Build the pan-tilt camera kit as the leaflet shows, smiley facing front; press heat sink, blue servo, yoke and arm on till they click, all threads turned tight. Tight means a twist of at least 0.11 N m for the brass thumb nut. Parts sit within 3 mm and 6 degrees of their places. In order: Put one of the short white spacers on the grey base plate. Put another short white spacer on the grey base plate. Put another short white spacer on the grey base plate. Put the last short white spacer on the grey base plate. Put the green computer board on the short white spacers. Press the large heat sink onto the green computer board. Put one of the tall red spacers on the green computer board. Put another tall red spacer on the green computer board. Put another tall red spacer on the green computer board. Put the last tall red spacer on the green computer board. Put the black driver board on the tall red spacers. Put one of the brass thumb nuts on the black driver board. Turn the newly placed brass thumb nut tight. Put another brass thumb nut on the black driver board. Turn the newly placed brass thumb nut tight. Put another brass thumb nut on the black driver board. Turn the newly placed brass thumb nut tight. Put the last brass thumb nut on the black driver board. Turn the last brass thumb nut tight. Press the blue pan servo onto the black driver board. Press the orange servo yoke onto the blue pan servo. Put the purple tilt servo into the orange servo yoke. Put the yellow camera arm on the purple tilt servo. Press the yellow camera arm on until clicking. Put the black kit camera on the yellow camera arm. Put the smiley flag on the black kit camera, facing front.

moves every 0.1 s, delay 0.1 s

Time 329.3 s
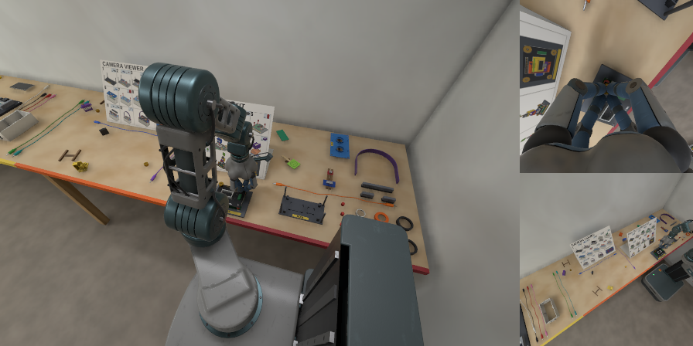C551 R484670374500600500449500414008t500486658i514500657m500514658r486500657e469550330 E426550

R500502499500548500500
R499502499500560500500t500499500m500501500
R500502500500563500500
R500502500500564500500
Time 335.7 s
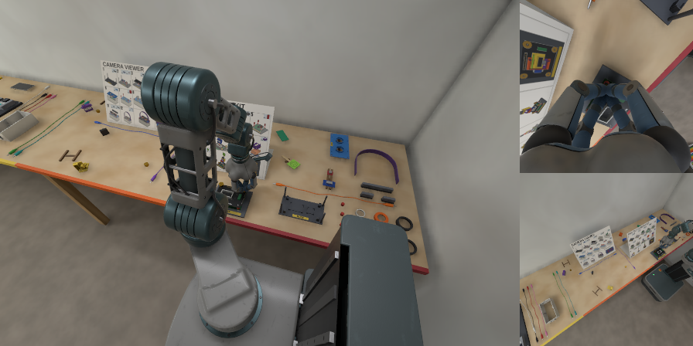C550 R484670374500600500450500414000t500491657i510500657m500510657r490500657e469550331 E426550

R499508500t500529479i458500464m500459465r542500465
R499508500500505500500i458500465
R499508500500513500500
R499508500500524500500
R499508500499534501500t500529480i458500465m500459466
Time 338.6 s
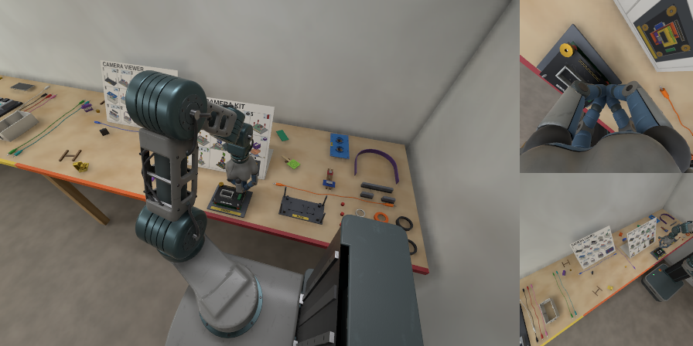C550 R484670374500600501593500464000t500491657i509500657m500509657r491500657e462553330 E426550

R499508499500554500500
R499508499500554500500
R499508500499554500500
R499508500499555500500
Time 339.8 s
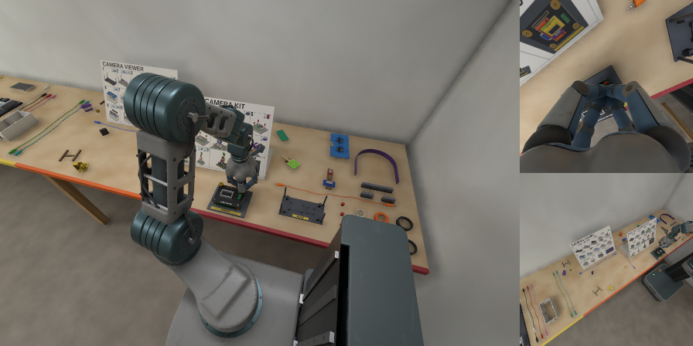C551 R484670374501600500497500400000t500491657i509500658m500509657r491500657e461554328 E426550

Rm500459465
R500500500500500500500
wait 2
Rm500460465r540500465
Rt500527480i460500465m500461466r539500466
Rt500517487i472500478m500473478r527500478
Rt500499496i496500493m500496493r504500493
Rt500488501i512500500m500512500r488500500
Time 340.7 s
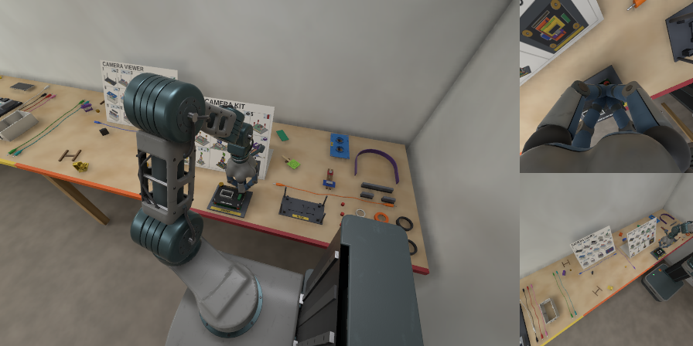C551 R484670374501600500497500400000t500491657i509500657m500509657r491500657e461554328 E426550

Rt500487502i513500501m500513501r487500501
Rt500490502
Rm500505501r495500501
Rt500501500i501500500
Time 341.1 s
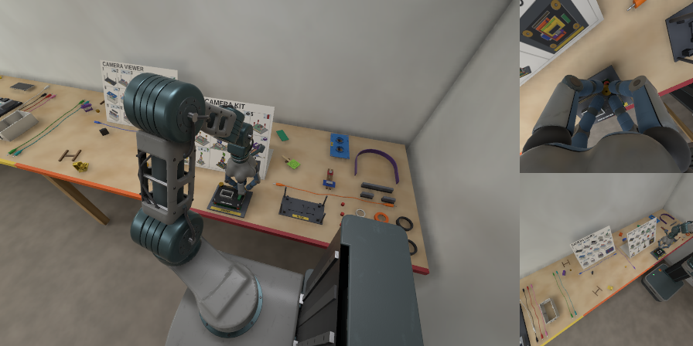C551 R484670374501600500497500400023t500478657i520500657m500521657r480500657e461554328 E426550

R500499500t500501500m500499500r501500500
R499497499500502501500i499500500
R499495499t500501500
R500496499i499500500m500499500
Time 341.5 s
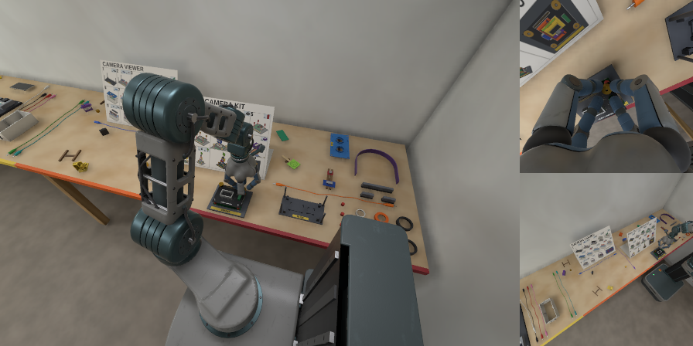C551 R484669374500600500495500400023t500479657i521500658m500521657r479500657e461553327 E426550

R500498500i499500500
Rr501500500
Rt500501500i499500500m500499500
Ri499500500
R500500500500485500500t500504500i495500500m500496500r504500500
R500500500500461500500t500504500m500496500
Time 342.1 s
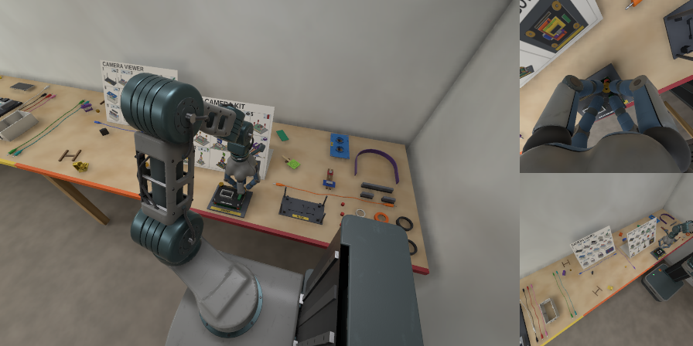C551 R484668374500600500497500400021t500480657i520500657m500520657r480500657e461553327 E426550

R500500500500445500500t500505500i495500500m500496500r504500500
R500500500500440500500t500505500i495500500m500496500r504500500
R500500500500439500500t500505500i495500500m500496500r504500500
R500500500500438500500t500505500i495500500m500496500r504500500
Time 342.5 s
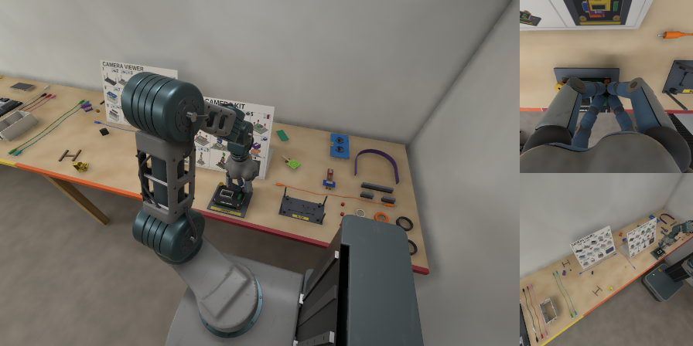C551 R484668374500600500568500426010t500486657i514500658m500515657r485500657e461553328 E426550

R500500500500438500500t500505500i495500500m500495500r504500500
R500500500500439500500t500505500i494500500m500495500r505500500
R500500500500439500500t500506499i494500499m500495500r505500500
R501500500500439501500t500505499m500494500r506500500
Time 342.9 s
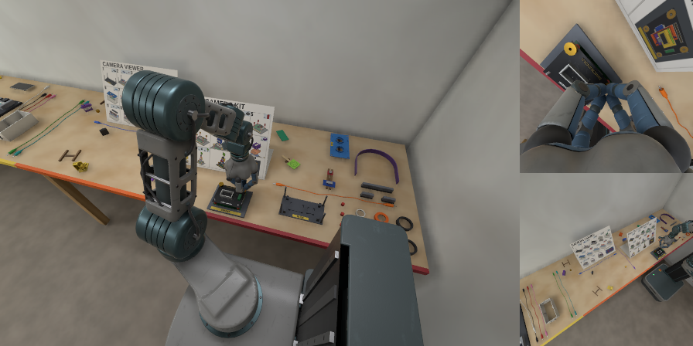C551 R484668374500600500600500495004t500489659i512500659m500512658r487500658e462552328 E426550

R500500500500439501500t500505498i493500497m500496498r504500498
R500500500500440500500t500507496i489500495m500492496r508500496
R499505500500454500500t500508496
R500512500500478500500m500492496r508500496
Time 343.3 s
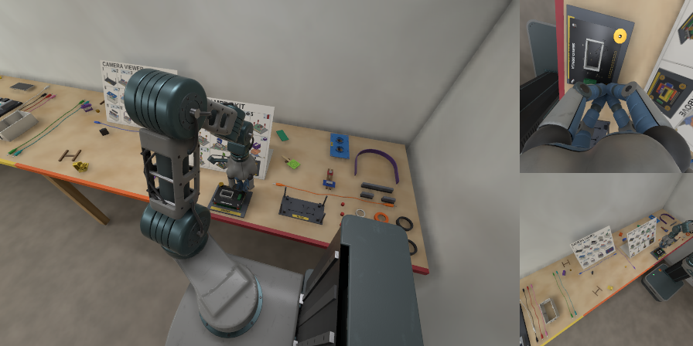C551 R484668374500600500561500580002t500490659i511500660m500511659r488500659e463552329 E426550

R500512500t500507497i490500495
R500509500500500500500t500513493i482500490m500484491r516500491
Rt500523486i466500477m500469479r531500479
Rt500532477i455500462m500458465r543500464
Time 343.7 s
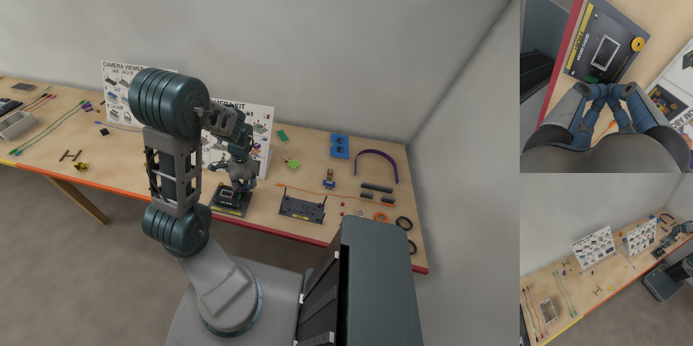C550 R484670374500600501551499586000t500491658i510500659m500510658r490500658e464552330 E426550

Ri455500461m500458464
R500508500499502500500
R500508500499510500500i456500462
R500508499500519500500
R499508499500530500500
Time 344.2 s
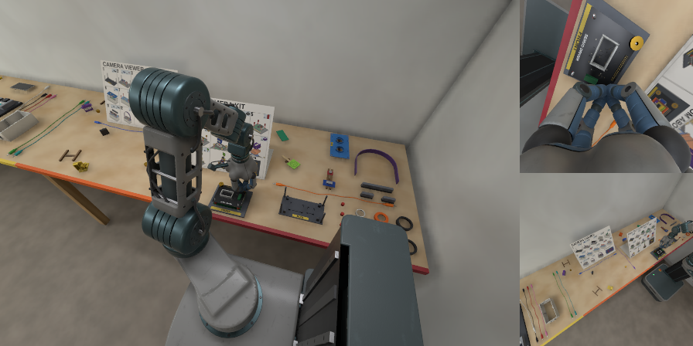C550 R484670374500600500558500581000t500492658i509500659m500509658r491500658e464552330 E426550

R499508500499537500500
R500508500499534500500
R500509499499526500500
R500509499499518500500
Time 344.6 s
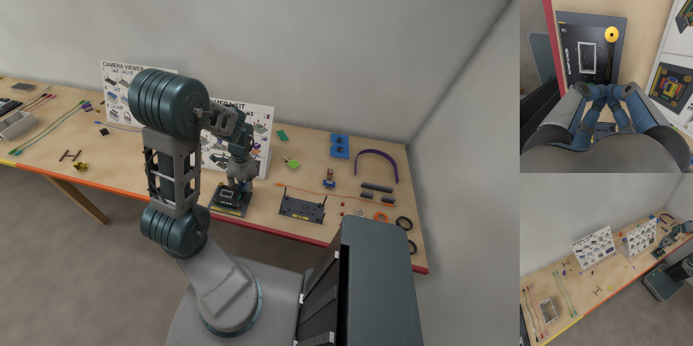C550 R484670374500600501585500552000t500492658i509500658m500509658r491500658e463552330 E426550

R499509499499512500500
R500501501500498500500
hold
R500501501
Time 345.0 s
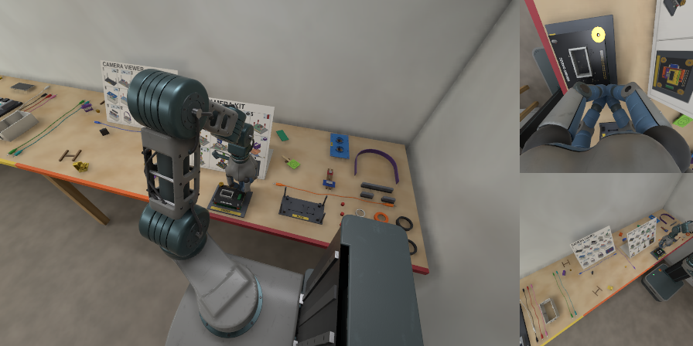C551 R484670374499600501590500543000t500492658i509500658m500509658r491500658e463552329 E426550

hold
hold
R500498501t500530478i457500463m500460465r540500465
R500495501t500518486i471500476m500473478r527500478
R499491501t500492497i501500493m500502494r498500494
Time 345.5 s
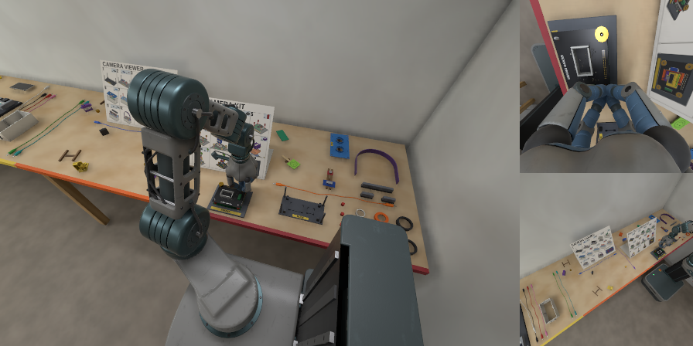C551 R484670374499600501590500543000t500492658i509500659m500509658r491500658e463552329 E426550

R499489499t500472501i524500499m500524500r476500500
R499485499t500476501i526500500m500526501r474500501
R500482500t500481501
R500486500m500511501
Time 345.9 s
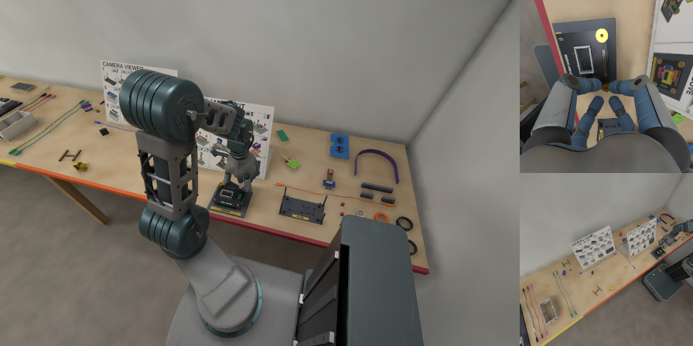C551 R484664374500600501590500543042t500468658i529500657m500529657r471500657e461550324 E426550

Rt500497500
hold
hold
hold
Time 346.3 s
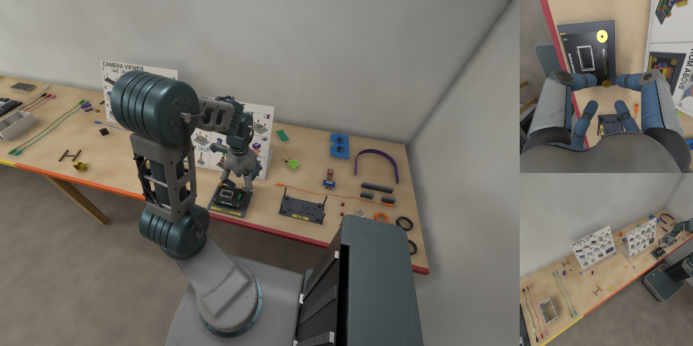C551 R484661374499600501591500542053t500464657i536500657m500536657r464500657e460550323 E426550

R489500504
R476499509
R463499514500499500500
R456499517
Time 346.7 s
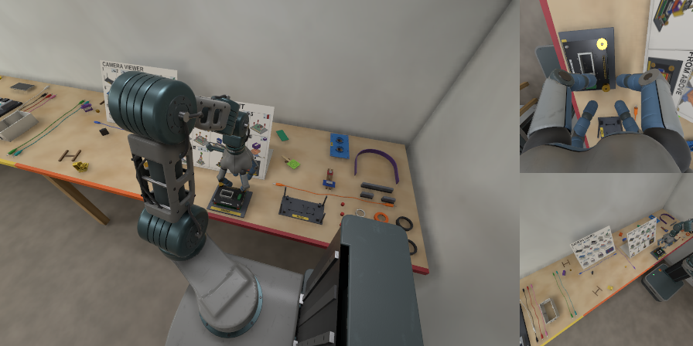C551 R477661377499600501590500543053t500464657i536500657m500536657r464500657e457551324 E426550

R451499519500499500500
R449499519
R448498519500499500500
R449498519
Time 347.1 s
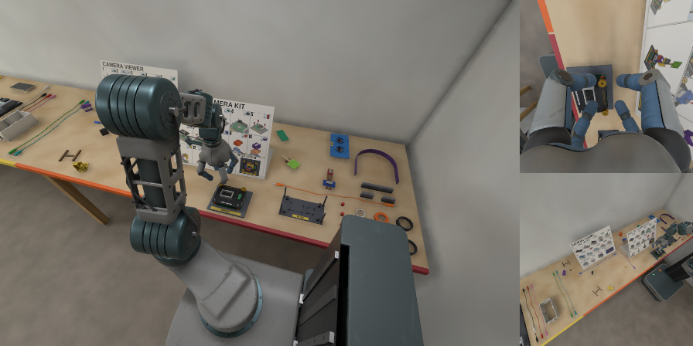C551 R460661384500600500590500544053t500464657i536500657m500536657r464500657e452552326 E426550

R449498519500499500500
R449499520
R448499520500499500500
R448499520
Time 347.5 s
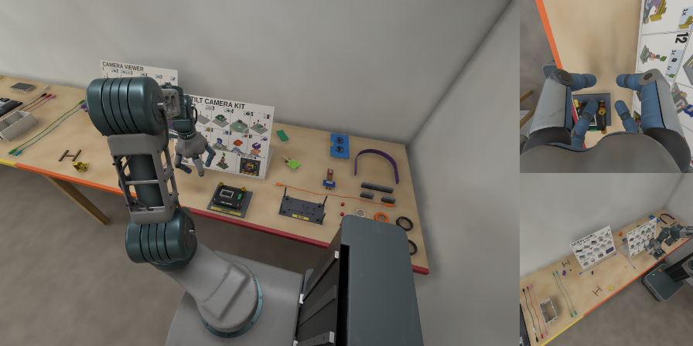C551 R438660392500600500590500544053t500464657i536500657m500536657r464500657e444556332 E426550

R449498519501498501500
R449498519
R449498520
R449499520500499500500
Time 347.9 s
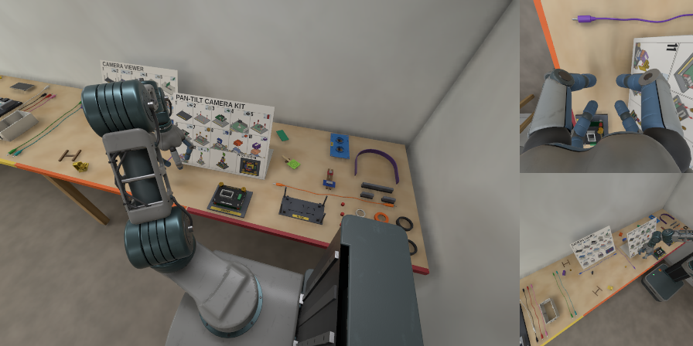C551 R413659401500600500589500546053t500464657i536500657m500536657r464500657e432564341 E426550

R449499520
R449500520
R450504519501499501500
R453510519
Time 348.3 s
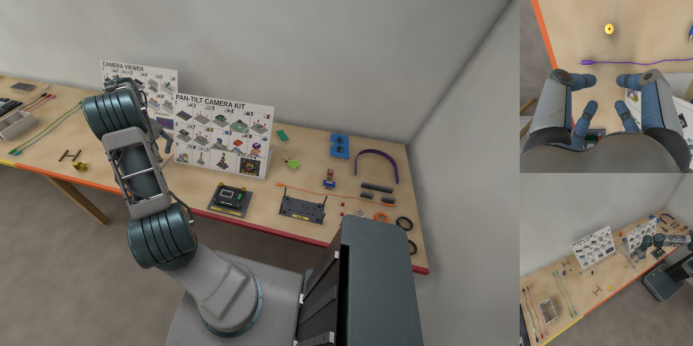C551 R392659410501600499588500547053t500464657i536500657m500536657r464500657e422576350 E426550

R464520514500499501500
R478528509
R491528505
R497523502501499501500
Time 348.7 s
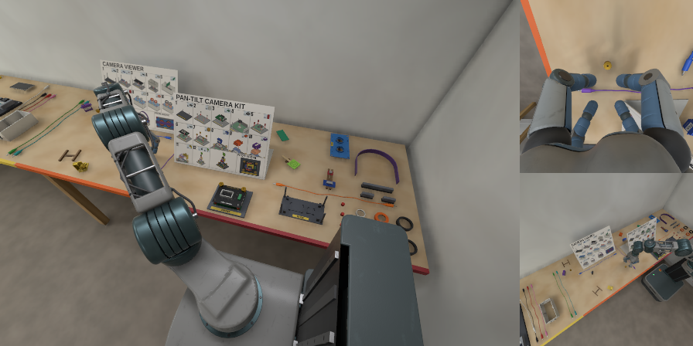C551 R379668414501600499588500548053t500464657i536500657m500536657r464500657e417589356 E426550

R500513501
hold
R501500500
hold
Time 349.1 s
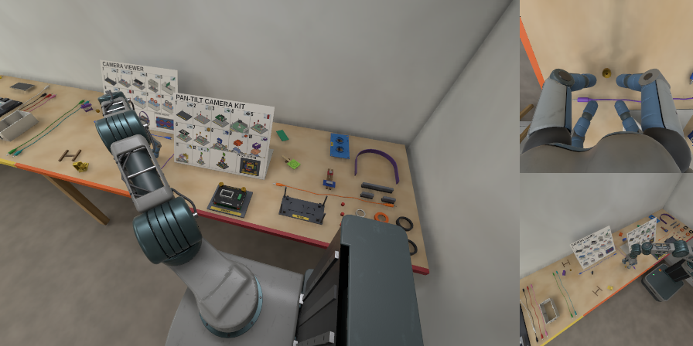C551 R379673415500600499587500549053t500464657i536500657m500536657r464500657e416590356 E426550

R500500500
hold
hold
R492505502t500506500i495500500m500494500r505500500
R485512505t500512500i489500500m500488500r511500500
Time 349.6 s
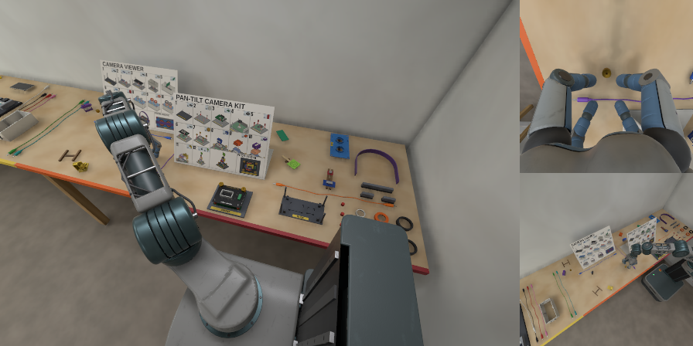C550 R377673415500600500587500549051t500465657i535500657m500535657r465500657e416591357 E426550

R485519505t500512500i489500500m500488500r511500500
R490521503t500512500i488500500m500488500r512500500
R495518501501500500500t500512500i488500500m500488500r512500500
R497513501t500505500i490500500m500495500r511500500
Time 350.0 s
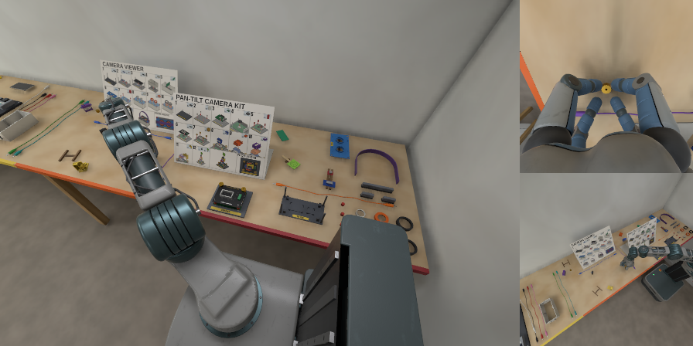C551 R373681416500600500587500549021t500481658i521500657m500520658r478500657e414601359 E426550

R499507500t500505500i495500500m500495500r505500500
Rt500502499i499500499m500498499r501500499
Rt500505498i495500497m500493497r505500497
R500501500t500506496i491500495m500490495r509500495
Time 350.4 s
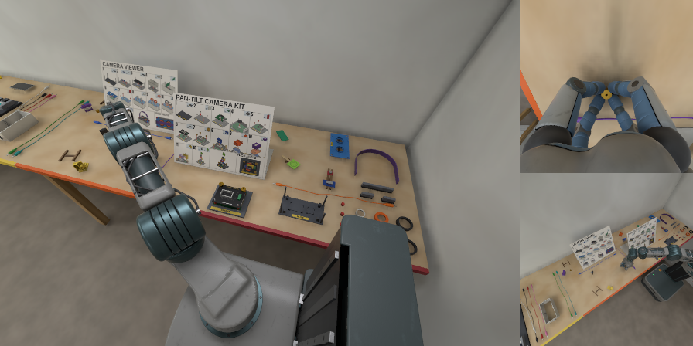C551 R373683416500600500587500549014t500484658i517500657m500518658r483500657e413602359 E426550

Rt500504498i495500497m500493497r505500497
Ri496500498
hold
hold
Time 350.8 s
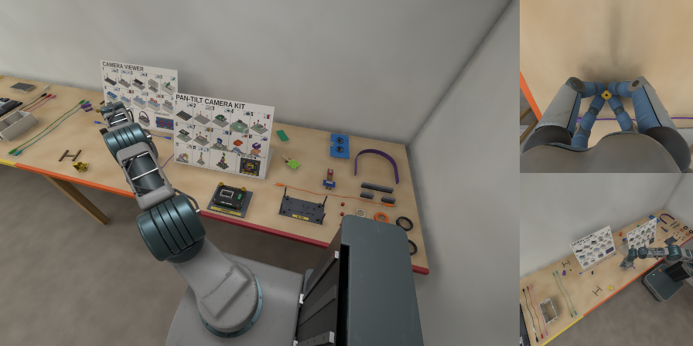C551 R373683416500600500587500549014t500484657i516500656m500517657r483500656e413602359 E426550

R500488500
R501475500500501500500
R504461498500503500500
R510455494500507500500
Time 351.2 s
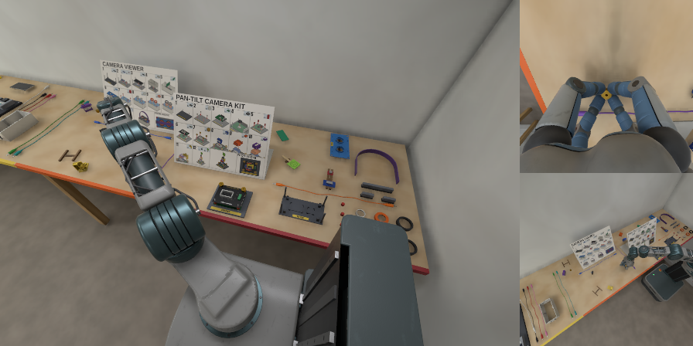C551 R373676416500600500588500548014t500484657i516500656m500517657r483500656e414599358 E426550

R520456489500511500500
R531463483500514499500
R540476478500516499500t500505498i494500498m500492496r506500498
R545487474499516500500i494500497m500491495r506500497
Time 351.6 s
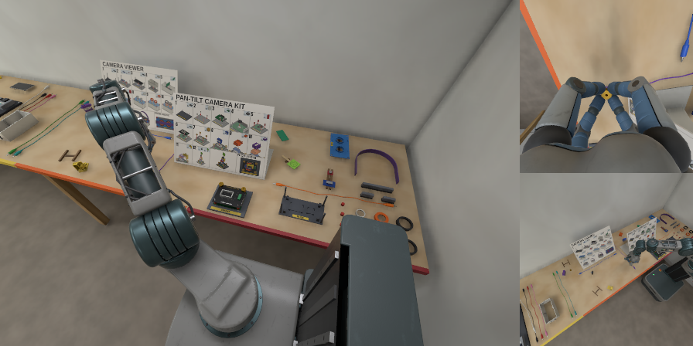C551 R385659410500600501596500530014t500484657i516500657m500517657r483500656e420577348 E426550

R548495473499516500500m500492496r505500498
R549498473499516499500m500491496r506500497
R548500473499516499500t500506497i494500497r507500497
R548500473500516499500
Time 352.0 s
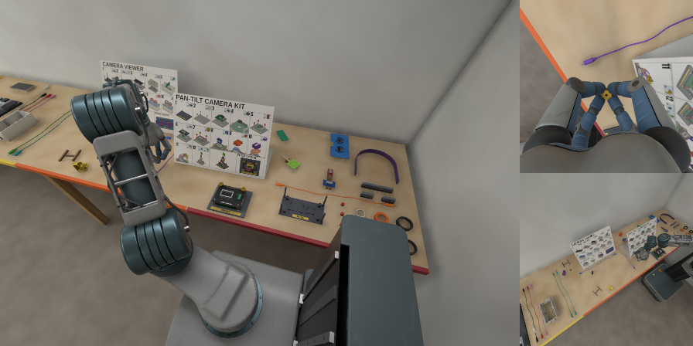C551 R403658400500600500600500510013t500484657i516500656m500517657r483500657e427566340 E426550

R549500473500516499500
R549500473499516500500
R548500474499516500500
R548500474499516499500
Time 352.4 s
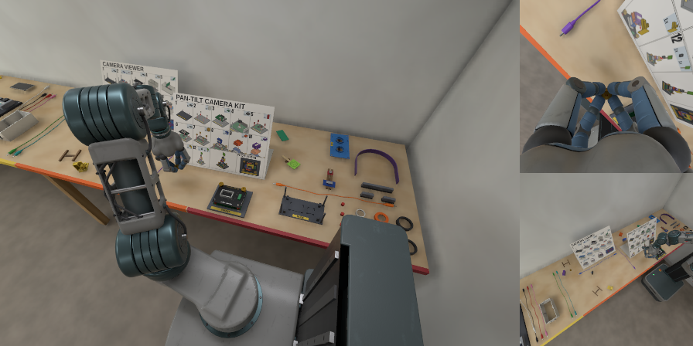C551 R425658387499600501599501483013t500485657i516500656m500517657r483500657e438555326 E426550

R548499473499516499500
R548499473500516499500
R548499474500516500500
R548500474499516500500
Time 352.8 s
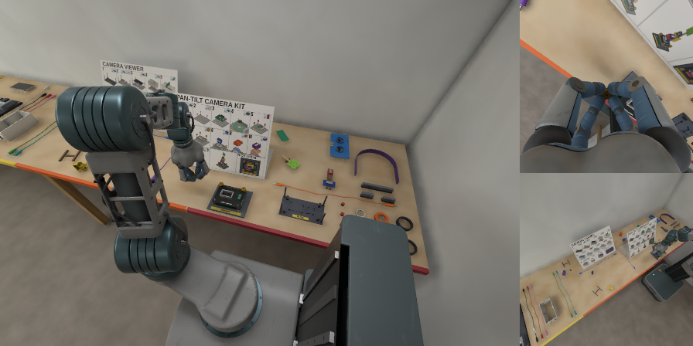C551 R446657376500600501592501461013t500485657i516500656m500517657r483500657e445551316 E426550

R548500474499516499500
R548500474499515499500
R548501474500515500500
R546503475500515500500
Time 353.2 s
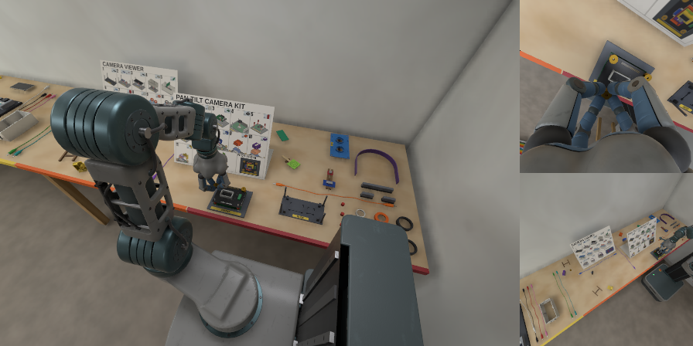C550 R466658365500600501581501441013t500485657i516500656m500517657r483500657e449549310 E426550

R539509478499514500500t500504499i497500499m500493497r503500499
R531515483499512499500t500504498i496500498m500492496r504500498
R518520491499510499500m500493496
R507520496500508499500m500492496
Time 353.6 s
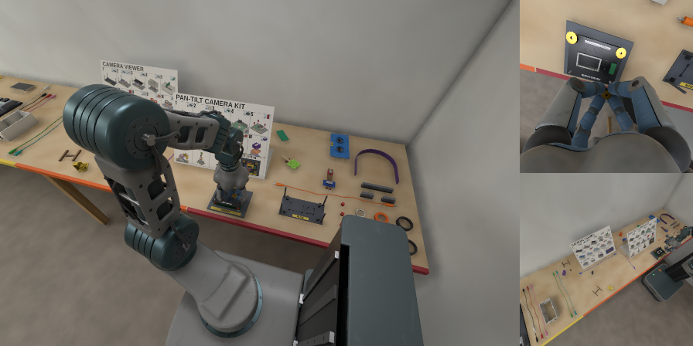C551 R479663357500600500569501427013t500484657i516500657m500517657r483500657e453549312 E426550

R501513499t500505498r505500498
R500504500500501500500i494500498m500491496r506500498
Ri495500498r505500498
Rt500504498i497500499m500493497r503500499
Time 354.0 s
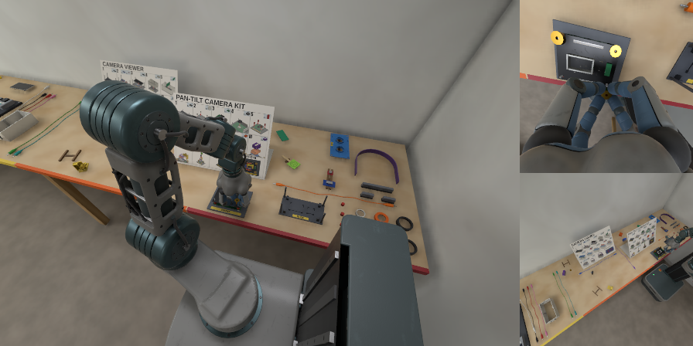C551 R479667357500600501566501425013t500484657i516500657m500517657r483500657e455549314 E426550

R499500500
hold
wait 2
R500501500
R501503500
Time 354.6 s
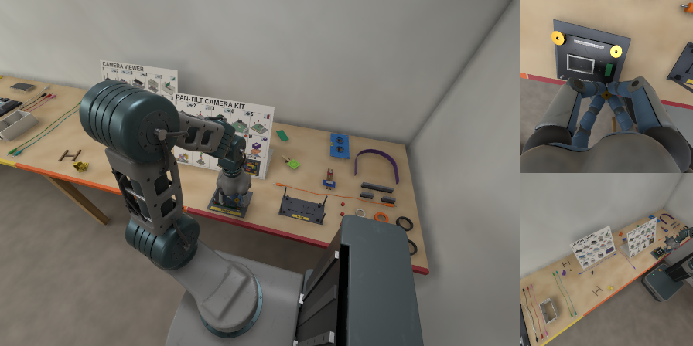C551 R479667357500600501566501425014t500484657i516500657m500517657r483500657e455549314 E426550

R501504501
R500504501
R500504501
R500505500
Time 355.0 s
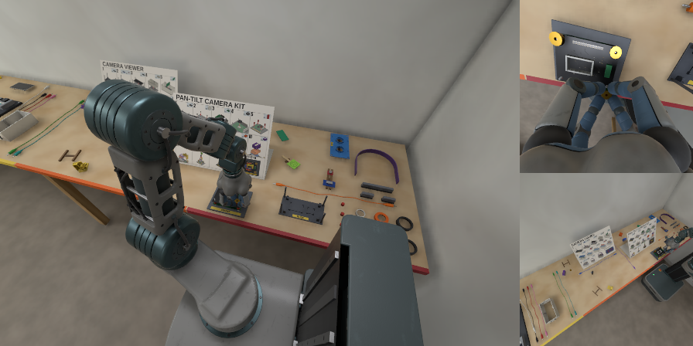C551 R479668358500600500566500425014t500484657i516500657m500517657r483500657e456550316 E426550

R501505500499499499500e499504502
R500504500
R499504499500500500500
R501504501
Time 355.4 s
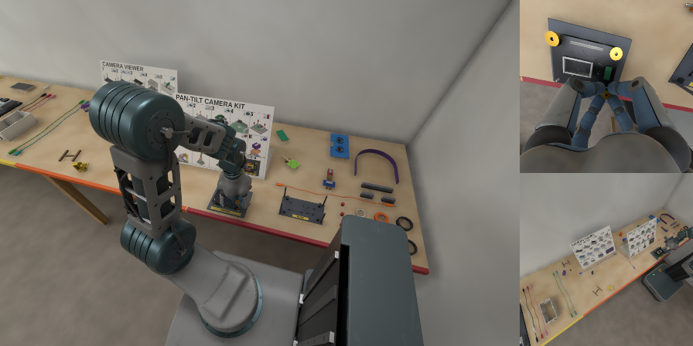C550 R479670358501600500567499426014t500484657i516500657m500517657r483500657e456551317 E426550

R501504501
R499499500
hold
hold
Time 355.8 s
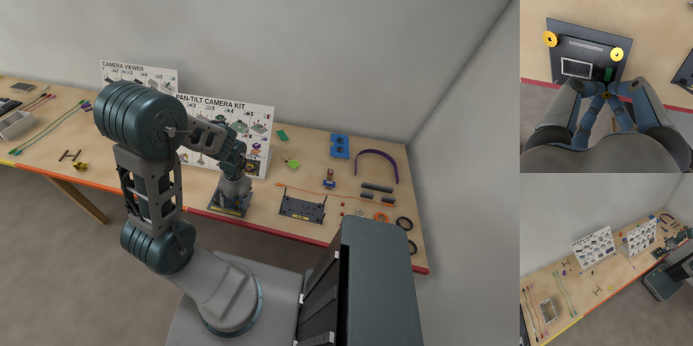C551 R479671358500600500566500425014t500484657i516500657m500517657r483500657e456551317 E426550

hold
hold
hold
R501492500i497501498r504501498
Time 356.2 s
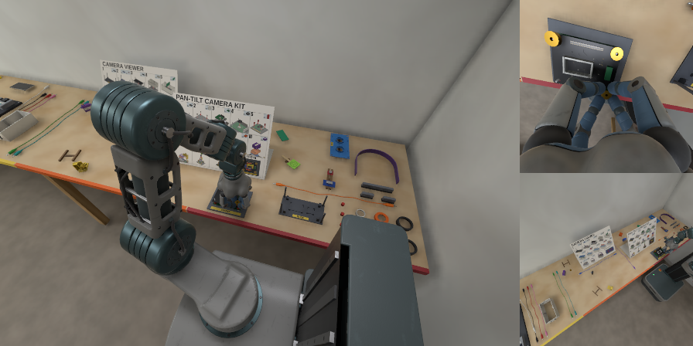C551 R479671358500600500566500425014t500484657i516500657m500517657r483500657e456551317 E426550

R501487500
R500489500
hold
hold
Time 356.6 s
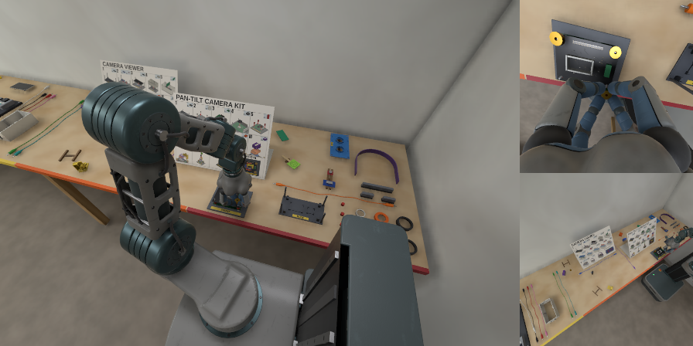C550 R479667358500600500566500425013t500484657i517500656m500517657r483500657e454550314 E426550

hold
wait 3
R500501500
R500503500
R501504500
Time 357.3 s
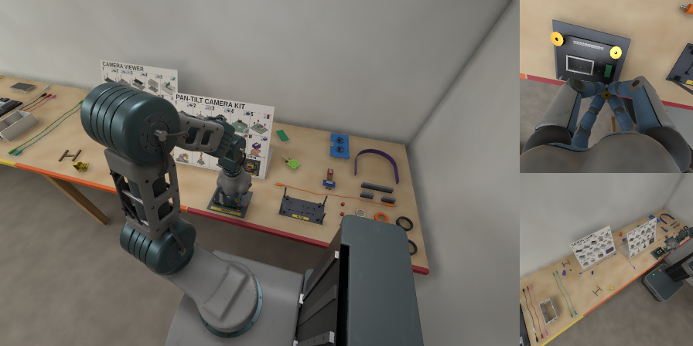C551 R479667358500600500566500425013t500484657i517500656m500517657r483500657e454550314 E426550

R501504500
R500504499
R500504499
R500504500
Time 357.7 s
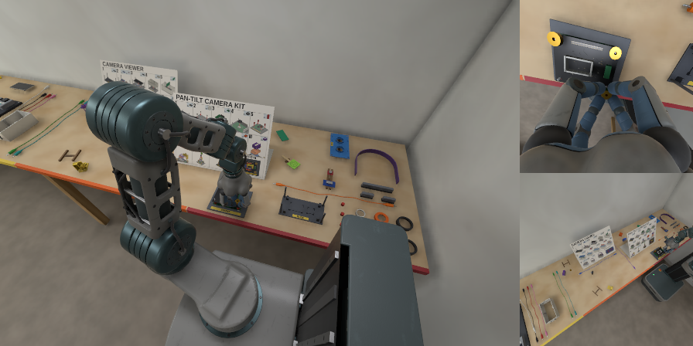C551 R480669358500600500566500425013t500484657i517500656m500517657r483500657e455550315 E426550

R501504500
R500504500
R500504500
R500504500
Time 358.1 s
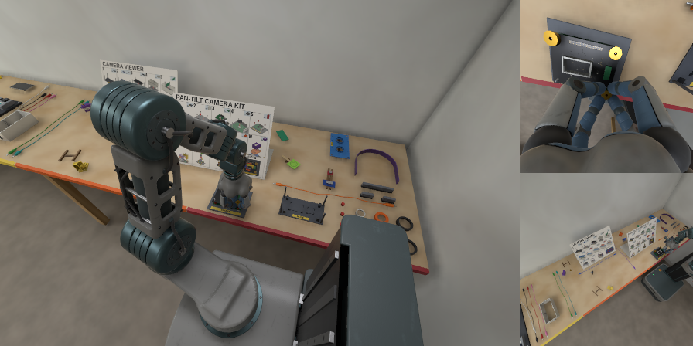C551 R480671358500600500566500425013t500484657i517500656m500517657r483500657e456551317 E426550

R500504500
R500504500
R500504500
R500500500t500505498i496501499m499492496r504501498
